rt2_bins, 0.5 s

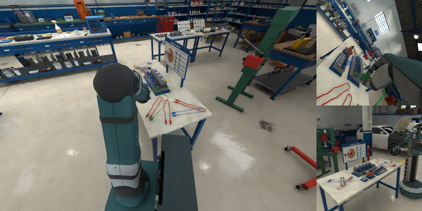R 90 -576 1090, -14 -50 -86, 26 -85 45, 5, tips 16 33 124, 15 61 125, 7 45 62. Base. Head -85 45. Camera -53 92 1628, 6 -71 -71, -100 -9 0

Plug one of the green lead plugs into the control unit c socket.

0 128 128 129 129 131 130 255 128 128 128 128 128 128 128 128 128 128 128 128 128 128
